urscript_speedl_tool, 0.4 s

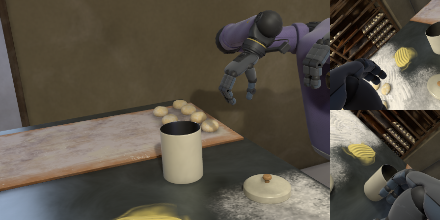R 177 290 962, 0 100 1, -93 1 -35, 39, tips 17 13 105, 26 68 106, 7 68 106. L 312 188 717, 0 100 0, 93 0 36, 83, tips 17 11 104, 26 -92 107, 7 -92 107. Camera 482, -2 31 95, 100 7 0

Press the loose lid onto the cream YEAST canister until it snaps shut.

speedl(in_tool([0.216, 0.035, 0.084, 0.00, 0.00, 0.00]), a=5) # right
rq_move(128) # right
set_thumb([0.000, 0.000, 0.000]) # right
set_index([0.000, 0.000, 0.000]) # right
set_middle([0.000, 0.000, 0.000]) # right
speedl(in_tool([-0.001, 0.000, 0.000, 0.00, 0.00, 0.00]), a=5) # left
rq_move(0) # left
set_thumb([0.000, 0.000, 0.000]) # left
set_index([0.000, 0.000, 0.000]) # left
set_middle([0.000, 0.000, 0.000]) # left
